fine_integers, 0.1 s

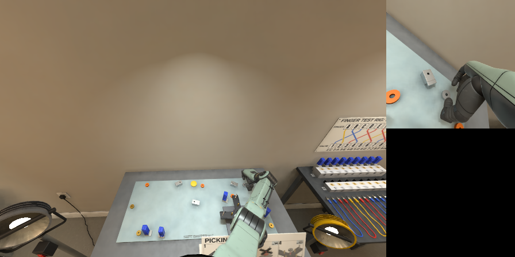R 697 -325 41, 0 0 -100, 99 17 0, 24, tips 22 26 129, 22 86 130, 7 52 90, -13 48 79. Base. Camera 117 6 935, 80 5 -60, 7 -100 0
69656,-32468,4053,-20241,-24013,34,2368,2206,2624,12871,2228,8594,13031,741,5212,8958,-1338,4836,7937,0,0,0

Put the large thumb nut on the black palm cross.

69675,-32500,3134,-20250,-24016,34,2379,2202,2618,12872,2211,8594,13023,738,5212,8968,-1344,4904,7875,9,0,1
